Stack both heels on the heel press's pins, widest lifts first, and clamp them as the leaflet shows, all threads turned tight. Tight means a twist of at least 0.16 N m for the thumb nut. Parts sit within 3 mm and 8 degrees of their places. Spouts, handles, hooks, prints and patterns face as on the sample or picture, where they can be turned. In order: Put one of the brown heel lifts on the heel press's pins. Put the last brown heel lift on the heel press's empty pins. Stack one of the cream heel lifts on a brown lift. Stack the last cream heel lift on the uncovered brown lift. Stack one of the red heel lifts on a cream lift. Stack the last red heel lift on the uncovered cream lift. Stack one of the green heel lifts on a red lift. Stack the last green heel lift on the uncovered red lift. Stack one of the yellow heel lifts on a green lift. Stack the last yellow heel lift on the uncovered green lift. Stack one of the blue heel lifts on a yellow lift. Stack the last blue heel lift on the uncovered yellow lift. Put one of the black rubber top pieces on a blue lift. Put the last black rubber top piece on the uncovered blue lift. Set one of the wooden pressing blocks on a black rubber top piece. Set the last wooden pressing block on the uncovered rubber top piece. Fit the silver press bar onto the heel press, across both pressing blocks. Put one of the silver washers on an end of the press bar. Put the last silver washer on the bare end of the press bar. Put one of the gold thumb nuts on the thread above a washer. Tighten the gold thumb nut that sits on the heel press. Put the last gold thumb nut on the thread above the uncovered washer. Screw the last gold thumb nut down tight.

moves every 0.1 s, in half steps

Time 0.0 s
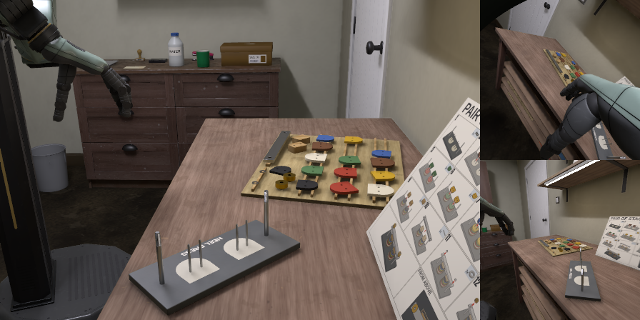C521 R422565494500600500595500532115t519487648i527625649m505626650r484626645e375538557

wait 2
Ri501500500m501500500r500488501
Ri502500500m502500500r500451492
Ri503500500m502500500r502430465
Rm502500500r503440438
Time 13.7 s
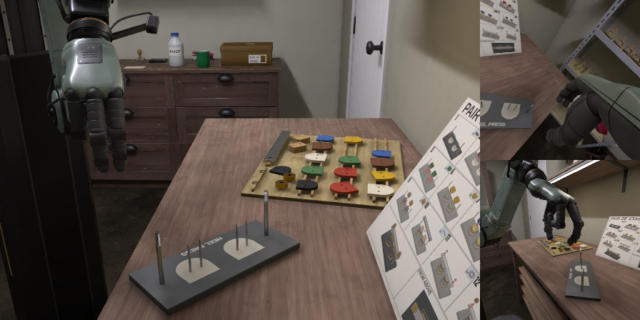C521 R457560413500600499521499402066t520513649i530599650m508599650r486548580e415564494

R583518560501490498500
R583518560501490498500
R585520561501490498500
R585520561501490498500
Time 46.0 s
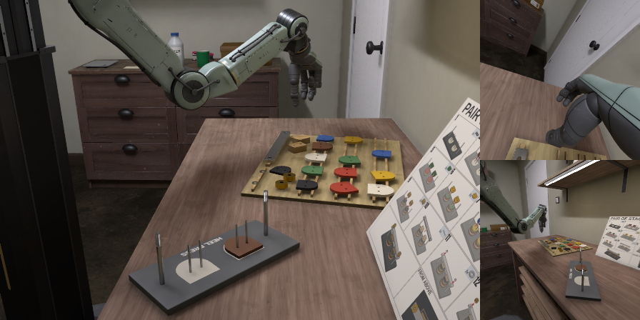C521 R551586603501600500547500588071t519511649i531601650m508601650r486549579e468563542

R509506450502462501500
R508506448502464501500
R508504448499464502500
R509506450499462502500
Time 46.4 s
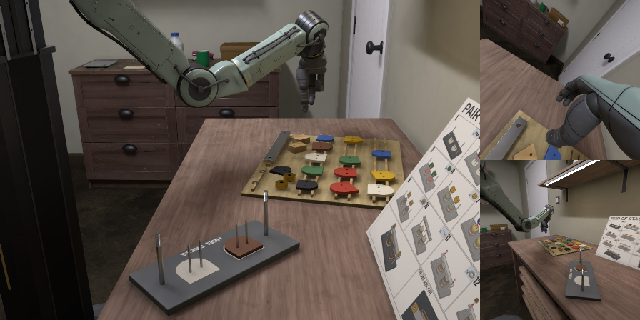C521 R553587592500600500520500598071t519511649i531601650m508601650r486549579e474560536

R509508450500462500500
R509508450500464500500
R509508450499464502500
R509508450499464502500
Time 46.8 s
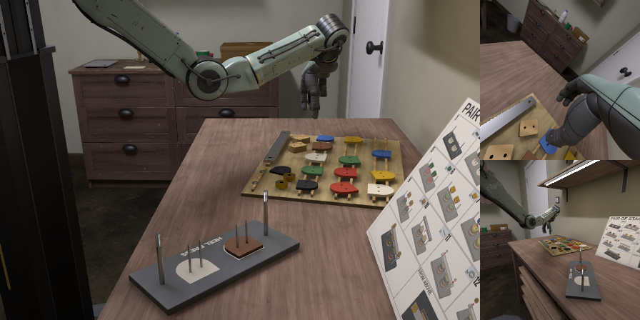C521 R555589582500600500494500600071t519511649i531601650m508601650r486549579e481555532

R509510450500464500500
R508512451500462500500
R508512451500462500500
R508514448500464500500
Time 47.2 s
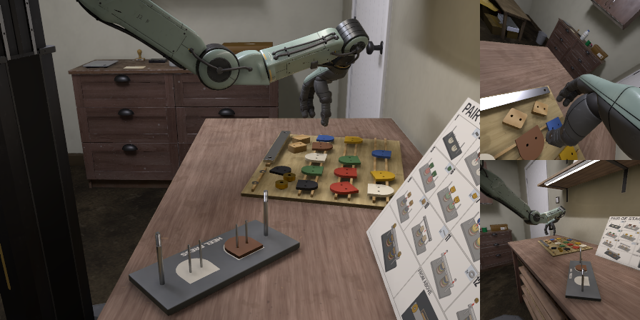C521 R557592569500600501462499593071t519511649i531601650m508601650r486549579e489548528

R509516450497464500500
R510518453497466500500
R506520460500470500500
R504522469500476500500
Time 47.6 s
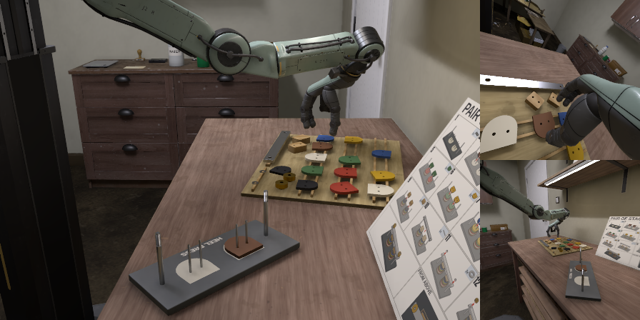C521 R559597560500600501440499580071t519511649i531601650m508601650r486549579e496539526

R504520480498484499500
R502516489498492499500
R500512494
R501506498
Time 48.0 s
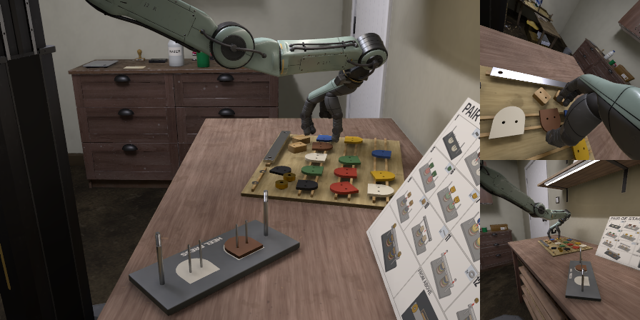C521 R559600557500600501436500577071t519511649i531601650m508601650r486549579e498535525

R501502498500498500500
hold
hold
hold
hold
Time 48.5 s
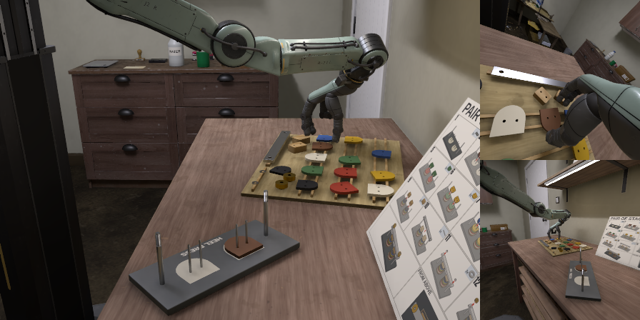C521 R559600557500600501435499576071t519511649i531601650m508601650r486549579e498534525

R499510502500502500500
R499522502
R499528502
R502526501498502499500
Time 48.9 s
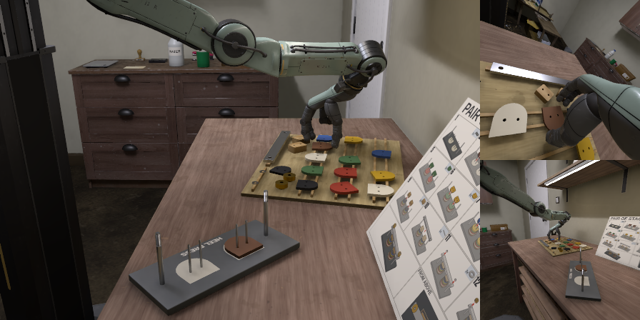C521 R559605557500600500436500577071t519511649i531601650m508601650r486549579e499534526

R500524500
R500518500500500500500
R500508500
R500502500
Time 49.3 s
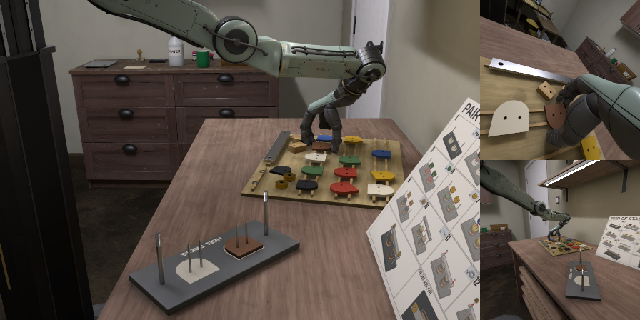C521 R559608557500600500436500577071t519511649i531601650m508601650r486549579e500532526

hold
hold
hold
Rt500502500i500498500m500498500
Rt500505500i500495500m500495500
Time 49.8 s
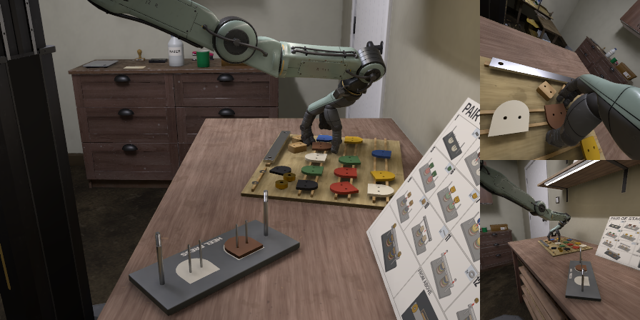C521 R559608557500600500436500577070t519511649i531601650m508601650r486549579e499532526

hold
Rt500504500i500495500m500495500
Rt500504500i500495500m500495500
Ri500495500m500495500
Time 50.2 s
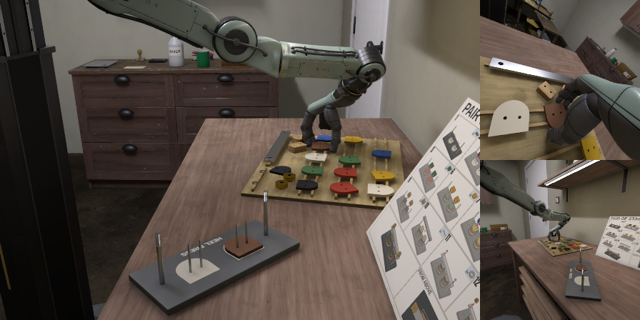C521 R559608557500600500436500577059t519516649i531595650m508595650r486549579e499532526

Rt500499500i500495500m500501500
Rt500502500i499499500m500499500
Rt501507499i499498499m500497499r500500498
Rt501511499i499498500m500494499r500500496
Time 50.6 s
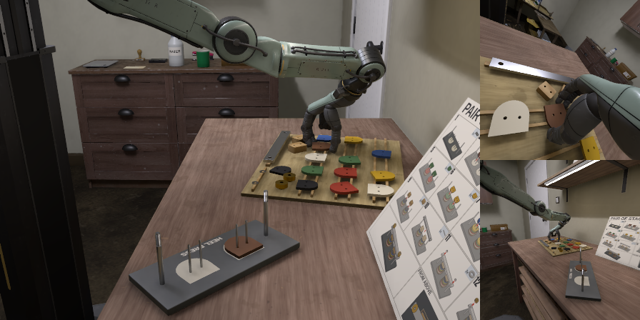C521 R559608557500600500436500577058t519517649i531593650m508595650r486549579e499532526

Ri500496500
Rt500510499i500494500m500493499r500500496
Rm500492499r500500497
Rr500500497
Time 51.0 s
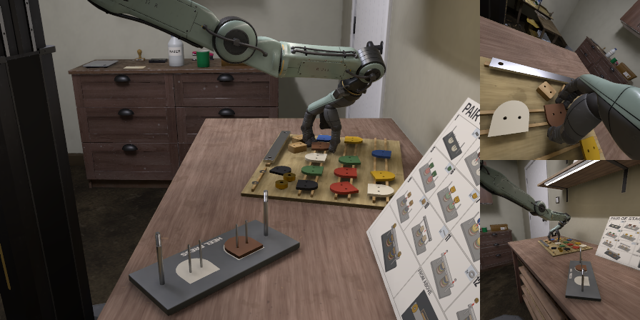C521 R559608557500600500436500577056t519518649i531592650m508594650r487549574e499532526

Rr500501497
hold
R501494498i499495499r500501497e500494500
R501484498e500482500
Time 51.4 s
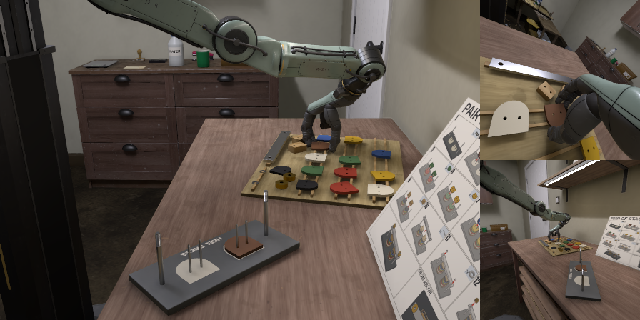C521 R559608557500600500436500577055t519518649i531592650m508594650r486550571e499532526

R500470500t501510499m500494498r500501497e500470500
R498460499e500462500
R497452500e497462500
R499444502e497464500
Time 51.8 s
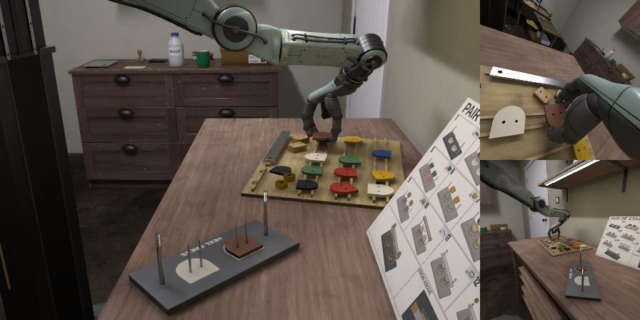C521 R559599557500600500436500577055t520518649i531592650m508593649r486551568e499524526

R500450500e499462502
R498460499e500458500
R498462499e502456501
R500458500e500456500
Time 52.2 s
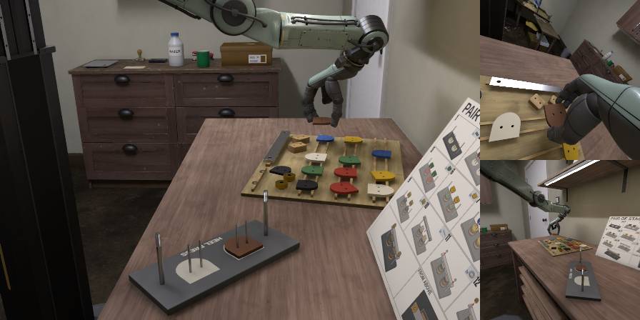C521 R559588557500600500436500577055t520518649i531592650m508593649r486551568e499515526

R500456500e500458500
R500458500e500458500
R500460500e500458500
R500462500e500458500
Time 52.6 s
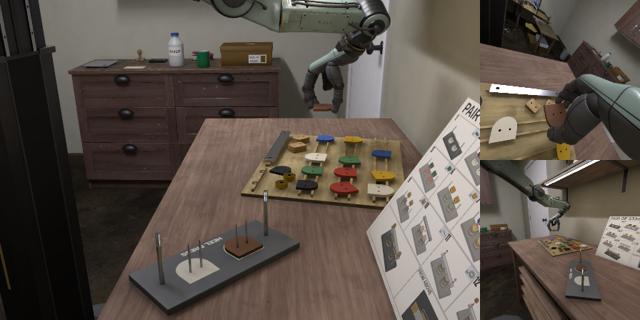C521 R559580557500600500436500577055t520518649i531592650m508593649r486551568e499506526

R500460500e500458500
R500460500e500460500
R500460500e500462500
R498462499e500462500
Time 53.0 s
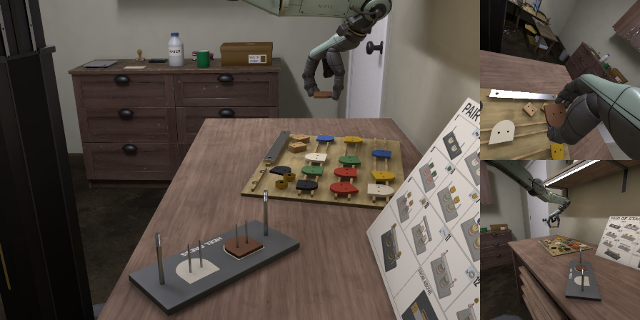C521 R559570557500600500436500577055t520518649i531592650m508593649r486551568e499497526

R498466499e502456501
R500476500e504454501
R500486500e504472501
Re502492501
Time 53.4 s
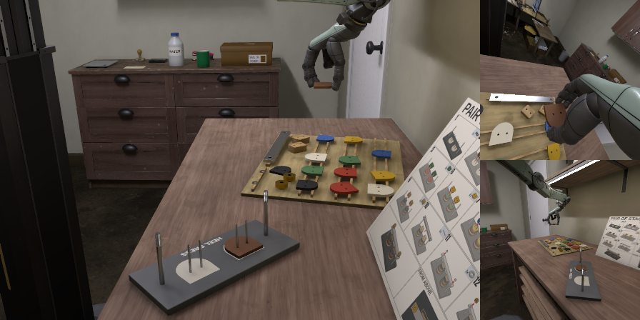C521 R559565557500600500436500577055t520518649i531592650m508593649r486551568e500488526

hold
hold
hold
hold
R498490496500504500500
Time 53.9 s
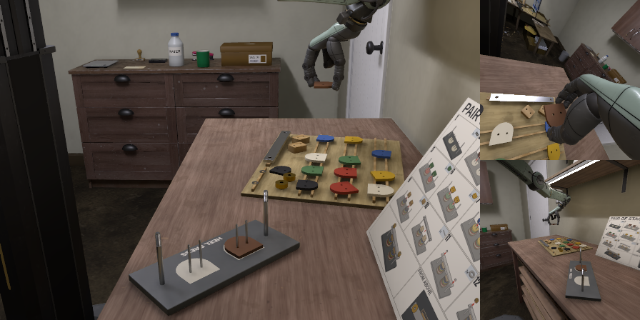C521 R559564557500600500437500577055t520518649i531592650m508593649r486551568e500488526

R495482490500508500500
R489484479500514500500
R484486473500520500500
R479492463500528500500
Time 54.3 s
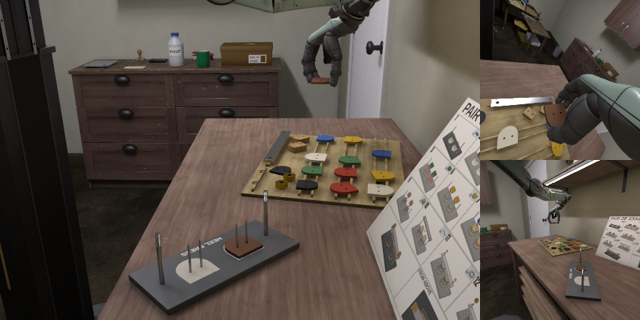C521 R557561552500600500447500585055t520518649i531592650m508593649r486551568e493500522

R476496458500532500500
R471500454502534501500
R471502451502536501500
R474506451499538502500
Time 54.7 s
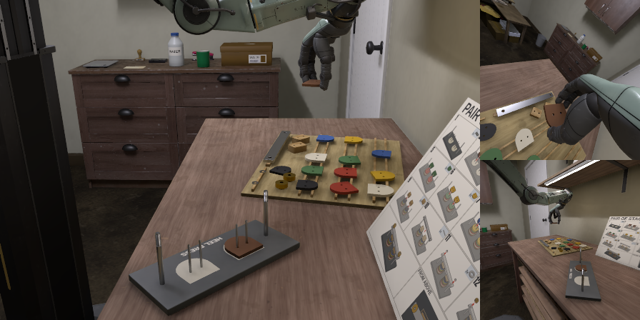C521 R551561542500600500472500596055t520518649i531592650m508593649r486551568e481515514

R474506451499538502500
R474506451500536500500
R474508451500536500500
R473510452500538500500
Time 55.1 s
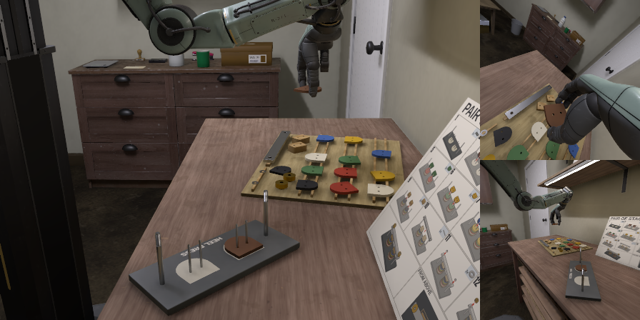C521 R545562531500600500501500600055t520518649i531592650m508593649r486551568e468524509

R473510452500538500500
R474508451500536500500
R474508451499536502500
R474510451499536502500
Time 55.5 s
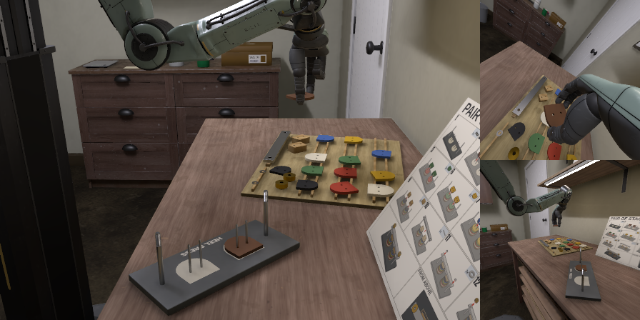C521 R539564520500600500530500595055t520518649i531592650m508593649r486551568e456531505

R473512452500536500500
R473510452500536500500
R473508452500536500500
R476510452500536500500
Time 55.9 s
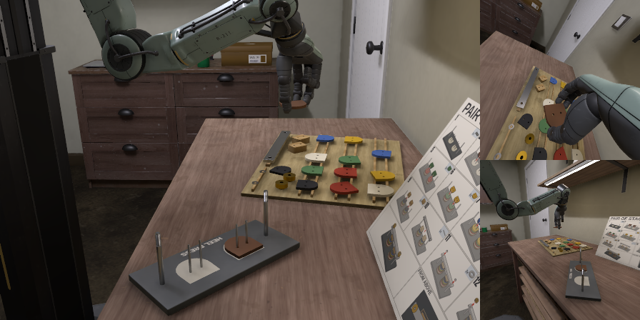C521 R533566509500600501556499583055t520518649i531592650m508593649r486551568e444536504

R476510452499536502500
R474510451499536502500
R473510452498538499500
R473510452498538499500
